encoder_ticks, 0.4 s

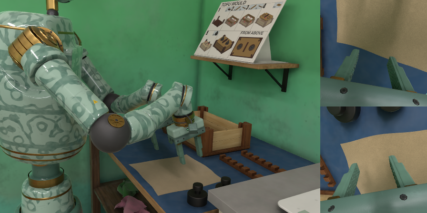R joints 50 36 -53 103 84 -109 -24, 501 -185 919, 23 8 -97, -91 -33 -25, 55. L joints 39 -1 -53 95 70 -144 41, 437 1 895, 24 8 -97, -91 -33 -25, 53. Torso joints 372. Base. Camera 281 -1098 1307, 12 96 -23, 99 -12 2
2622,2462,1441,3215,3006,807,1771,55,2487,2040,1449,3132,2841,409,2516,53,372,0,0,2048

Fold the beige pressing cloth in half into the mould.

2638,2396,1398,3053,3053,772,1736,55,2491,2035,1492,3037,2896,482,2432,53,372,0,0,2048
